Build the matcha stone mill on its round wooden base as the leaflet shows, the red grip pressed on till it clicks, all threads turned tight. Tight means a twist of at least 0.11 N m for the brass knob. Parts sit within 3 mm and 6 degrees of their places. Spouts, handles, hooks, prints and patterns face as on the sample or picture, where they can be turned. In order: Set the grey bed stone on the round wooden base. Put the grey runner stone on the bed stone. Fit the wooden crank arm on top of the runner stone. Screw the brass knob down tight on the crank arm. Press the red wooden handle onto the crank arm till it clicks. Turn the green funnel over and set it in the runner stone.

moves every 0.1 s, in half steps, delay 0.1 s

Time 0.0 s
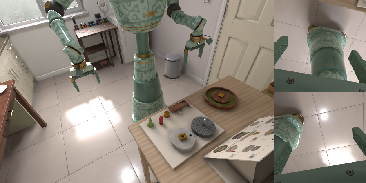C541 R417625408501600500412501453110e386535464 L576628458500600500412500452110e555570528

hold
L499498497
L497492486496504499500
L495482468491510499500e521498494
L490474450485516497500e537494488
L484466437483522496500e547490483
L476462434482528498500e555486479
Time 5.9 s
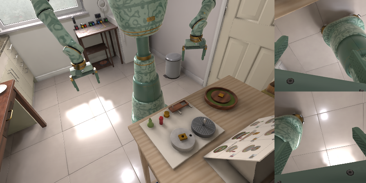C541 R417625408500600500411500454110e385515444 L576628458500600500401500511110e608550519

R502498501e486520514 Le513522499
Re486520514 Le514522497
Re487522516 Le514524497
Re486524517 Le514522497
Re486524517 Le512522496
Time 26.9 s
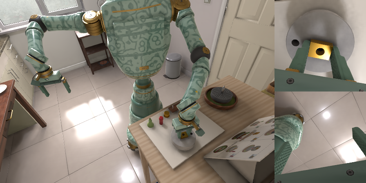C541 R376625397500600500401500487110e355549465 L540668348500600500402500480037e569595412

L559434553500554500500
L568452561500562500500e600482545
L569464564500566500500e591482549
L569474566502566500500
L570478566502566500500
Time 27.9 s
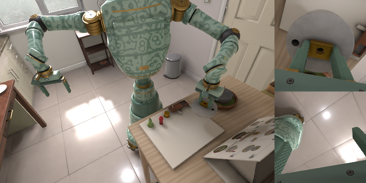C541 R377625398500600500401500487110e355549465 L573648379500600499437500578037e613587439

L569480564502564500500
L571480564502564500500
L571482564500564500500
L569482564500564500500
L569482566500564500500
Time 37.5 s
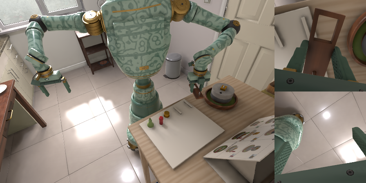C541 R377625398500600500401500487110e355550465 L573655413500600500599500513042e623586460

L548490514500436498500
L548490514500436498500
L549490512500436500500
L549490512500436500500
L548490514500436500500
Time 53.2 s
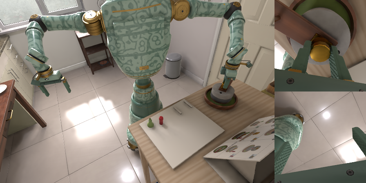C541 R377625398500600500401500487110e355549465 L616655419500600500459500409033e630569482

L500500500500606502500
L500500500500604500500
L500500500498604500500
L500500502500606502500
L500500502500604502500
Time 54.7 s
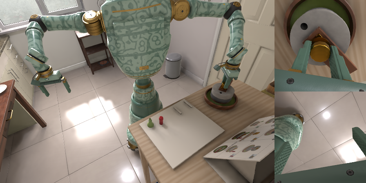C541 R376625398500600500401500487110e355549465 L616655419500600500511500599033e630568482

L502500500500604500500
L502500500500604500500
L502500500500604500500
L502500500500606500500
L502500500500604500500
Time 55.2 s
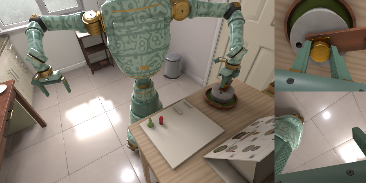C541 R376625398500600500401500487110e355549465 L616655419500600500592500539033e630569482

L500500500500604500500
L500500500500600502500
L500500500500582502500
L500500500500564500500e497514505
L500500500500536500500
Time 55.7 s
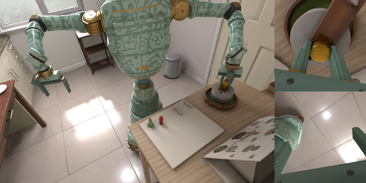C541 R377625398500600500401500487110e355549465 L616655419501600500589500455033e630569482

Le498512510
L500500500500502500500
hold
hold
L500500500500500500513
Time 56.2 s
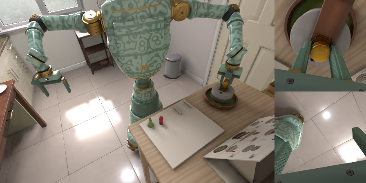C541 R377625398500600500401500487110e355549464 L616655419501600500584500445033e629572484

hold
hold
hold
L500500500500496502500
L500500500500476502500
L500500500500450500500
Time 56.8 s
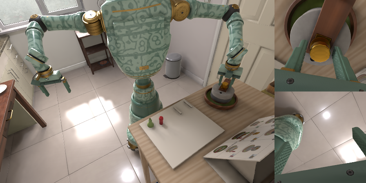C541 R377625398500600500401500487110e355549465 L616656419500600500585500448046e629572484

L500500500500422498500
L500498502500402498500
L500498502500394500500
L500500500500392500500
L500500500500392500500
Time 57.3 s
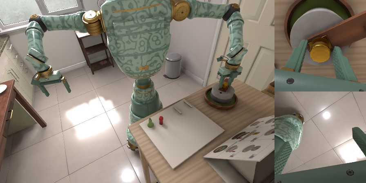C541 R377625398500600500401500487110e355549465 L616655419500600500596500527046e630571483

L500498500500390498500
L500498500500392498500
L500500500500392500500
L502500500500392500500
L500500500500390500500
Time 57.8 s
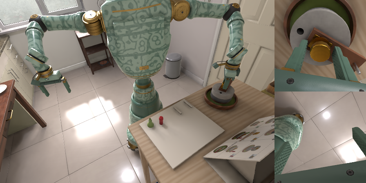C541 R377625398500600500401500487110e355549465 L616656419500600500528500596046e630570483

L500500500500392500500
L500498500500392500500
L500498502502392500500
L500500502502390500500
L500500500500392498500
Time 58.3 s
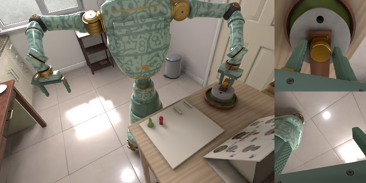C541 R377625398500600500401500487110e355549465 L616655419500600500434500575046e630570483

L500500500500390498500
L500500500500390500500
L500500500500392500500
L500498500500392500500
L500498502500390500500
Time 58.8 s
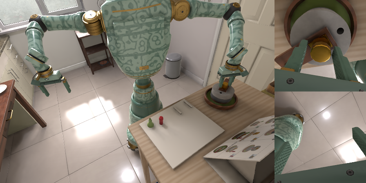C541 R377625398500600500401500487110e355549465 L616656419500600500401500483046e630570483

L500500502500390500500
L500500500500390500500
L500500500500392500500e499508506
L500500500500392500500
L500500500500392500500
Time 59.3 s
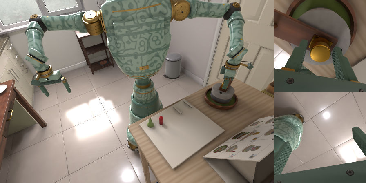C541 R377625398500600500401500487110e355549465 L616656419500600500462500407046e630570483

L500498500500392500500
L500498500500408500500
L500500500500428500500
L500500500500458500500
L500500500500484500500
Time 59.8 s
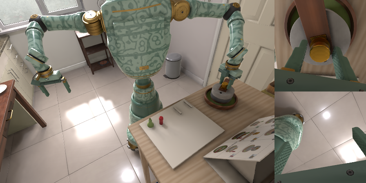C541 R377625398500600500401500487110e355549465 L616656419500600500543500409046e630570483

hold
hold
L500498502500502500483
hold
L500500500
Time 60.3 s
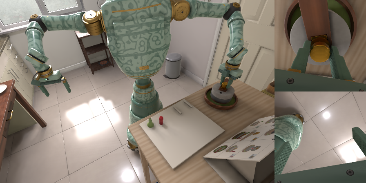C541 R377625398500600500401500487110e355549465 L616655419500600500545500411033e630570483

hold
L500500500500502500500
L500500500500524500500
L500500500500552500500
L500500500500580500500
L500500500500598500500
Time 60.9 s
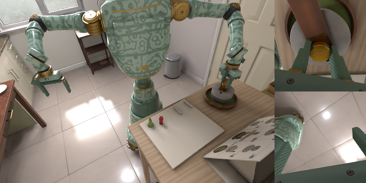C541 R377625398500600500401500487110e355549465 L616655419500600500520500402033e630570483

L500500500500606500500
L500500500500608500500
L500500502500608500500
L500500502500608502500
L500500502500608502500
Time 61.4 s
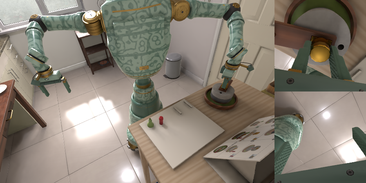C541 R377625398500600500401500487110e355549465 L616655418500600500429500430033e630570483

L500500502500608500500
L500500502500608500500
L500500502500608502500
L500500502500610502500
L501500502500610500500
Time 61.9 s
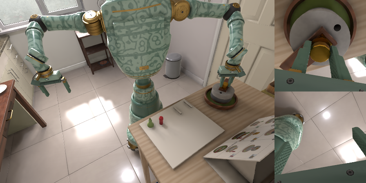C541 R377625398500600500401500487110e355549465 L616656418500600500403500523033e630570483

L501500502500608500500
L501500502502610500500
L501500502502608500500
L502500500500608500500
L502500500500610500500
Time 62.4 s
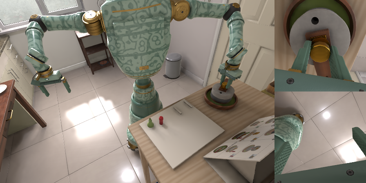C541 R376625398500600500401500487110e355549465 L616656419500600500468500595033e630570483

L502500500500610500500e499506506
L502500500500608500500
L502500500500608500500
L502500500500608500500
L502500500500610500500
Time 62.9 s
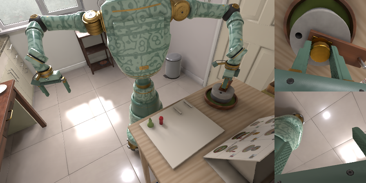C541 R376625398500600500401500487110e355549464 L616656419500600500564500577033e630571483

L502500500500608500500
L502500500500608502500
L502500500500608502500
L500500500500608500500
L500500500500594500500
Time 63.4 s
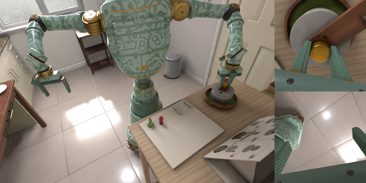C541 R376625398500600500401500487110e355549464 L616656419500600500599500487033e630571483

L500500500500572502500e497514505
L500500500500542500500
hold
hold
hold
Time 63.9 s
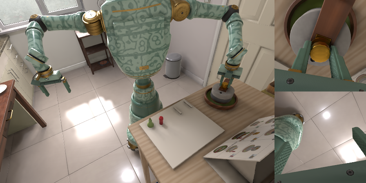C541 R377625398500600500401500487110e355549464 L616656419501600500584500445033e629573484

hold
Le497510503
hold
hold
hold
L500500498500500502513
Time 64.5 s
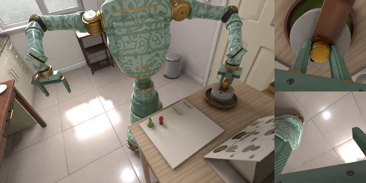C541 R377625398500600500401500487110e355549464 L616656419501600500584500445033e629574485

hold
L498500500500500500500
L498500501
L500500502500488500500
L500500500500464500500
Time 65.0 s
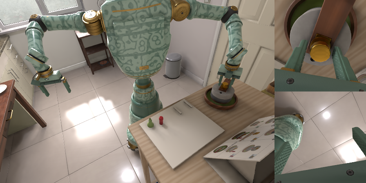C541 R377625398500600500401500487110e355549464 L616656419500600500584500446046e629574485

L500500500500436500500
L500500500500410500500
L500498500500396500500e500504502
L500498500500392498500
L500500502500392498500
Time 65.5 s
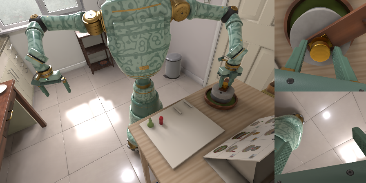C541 R377625398500600500401500487110e355549464 L616656419500600500599500516046e629574485

L500498500500390500500
L500500500500392500500
L500500500500392500500
L500500500500390500500
L500498500500392500500
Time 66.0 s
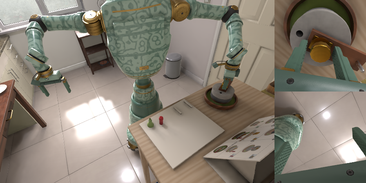C541 R377625398500600500401500487110e355550465 L616656418500600500538500593046e629573484

L500500500502392500500
L500500500502392500500
L500500500500390498500e500502502
L502498500500390498500
L500500502500392500500
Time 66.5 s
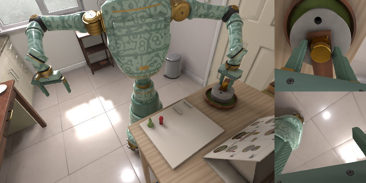C541 R377625398500600500401500487110e355549465 L616656418500600500441500581046e629573484

L500500502500392500500
L500500500500392500500
L500498500500392500500
L500498500500392500500
L500500500500390500500e498506500
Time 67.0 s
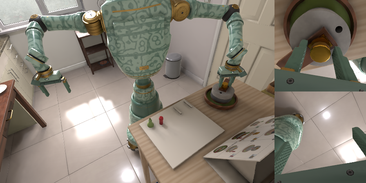C541 R377625398500600500401500487110e355549465 L616656418500600500400500493046e629572484

L500500500502392500500
L500500502502392500500
L500500500500392500500
L500498500500390498500
L500498500500390498500
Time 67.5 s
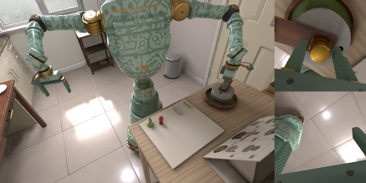C541 R377625398500600500401500487110e355549464 L616656418500600500444500417046e629572484

L500500500500392500500
L500500500500400500500
L500500502500416500500
L500500502500442500500
L500500500500472500500
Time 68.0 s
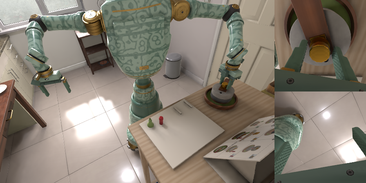C541 R377625398500600500401500487110e355549464 L616656419500600500539500408046e629571483

hold
hold
L500498502500500500483
hold
hold
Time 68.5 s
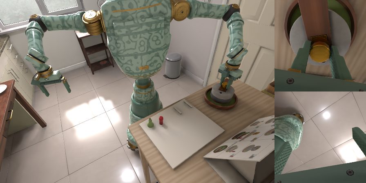C541 R377625398500600500401500487110e355549464 L616656419500600500545500411032e630571483

hold
L500500500500504500500
L500500500500526500500e499508506
L500500500498552500500
L500500500498578500500
L500500500500598500500
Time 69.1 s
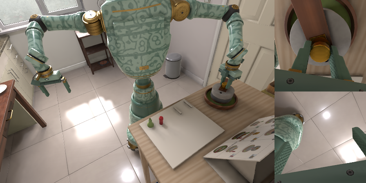C541 R377625398500600500401500487110e355549465 L616656419500600500527500404032e629572484

L500500500500606500500
L500500500500608502500
L500500500500608502500
L500500500498608501500
L500500500498608501500
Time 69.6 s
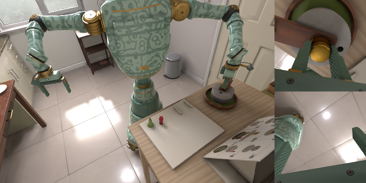C541 R377625398500600500401500487110e355549465 L616656419500600501436500423032e629572484

L500500500500608502500
L500500500500608500500
L500500500500608502500e499504504
L500500500500610502500
L500500500500610500500
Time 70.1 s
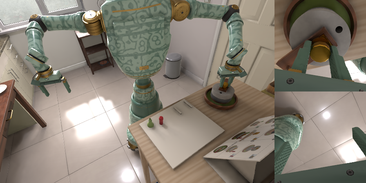C541 R377625398500600500401500487110e355549465 L616656418500600500401500513033e629573484

L500500500500610500500
L500500500500610502500
L500500500500608502500e499504504
L500500500500608500500
L500500500500608500500
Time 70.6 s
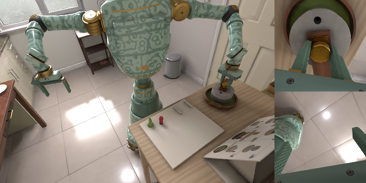C541 R377625398500600500401500487110e355549464 L616656419500600500459500591032e629573484

L500500500500608500500
L500500500500608502500
L500500500500608502500
L500500500500608500500e499506504
L500500500500608500500
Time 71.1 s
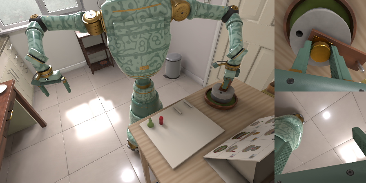C541 R377625398500600500401500487110e355549465 L616656419500600500547500588032e629573484

L500500500500610502500
L500500500500608502500
L500500500498608501500
L500500500498608501500
L500500500500594502500e497508503
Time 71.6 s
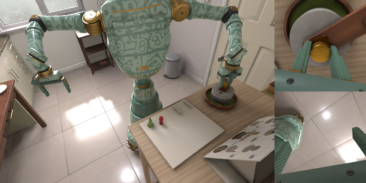C541 R377625398500600500401500487110e355550465 L616656419501600500600499497032e629574484

L500500500502572500500
L500500500500542500500
hold
hold
L500500500500500500513
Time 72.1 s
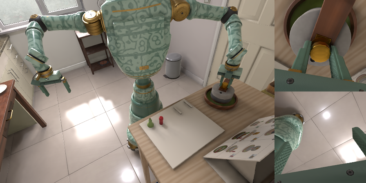C541 R377625398500600500401500487110e355549464 L616656419501600500584499445032e629575485

hold
hold
hold
L500498500500496500500
L500500500500476500500
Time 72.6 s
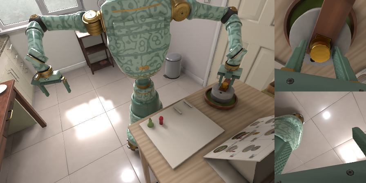C541 R377625398500600500401500487110e355549464 L616656418501600500584499445045e629575485

L500500500500450500500
L500500500500422500500e500504502
L500498502500402500500
L500500502500392500500
L500500500500392500500
